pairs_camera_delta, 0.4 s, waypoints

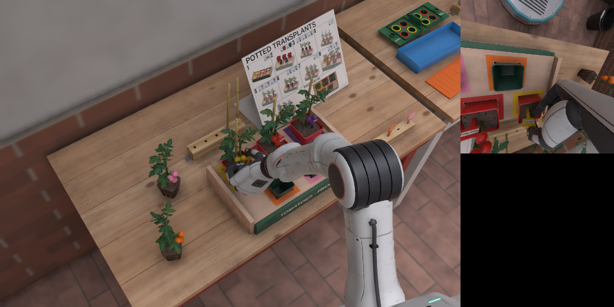R 46 22 1444, -27 -46 84, -39 85 34, 16, tips 21 40 177, 22 93 178, 9 61 104, -14 57 92, -31 57 82. Base. Camera 2119, 0 -58 -82

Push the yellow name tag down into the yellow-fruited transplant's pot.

position x=-1 y=+9 z=-3 rotation rx=-3.9 ry=-0.7 rz=+1.1 grip=+8 thumb thumb_x=+1 thumb_y=-6 thumb_z=+0 index index_x=+0 index_y=+5 index_z=+0 middle middle_x=-1 middle_y=+1 middle_z=+1 ring ring_x=+0 ring_y=+0 ring_z=+0 little little_x=+1 little_y=-1 little_z=+2 | base forward=+0 left=+0 turn_left=+0.0
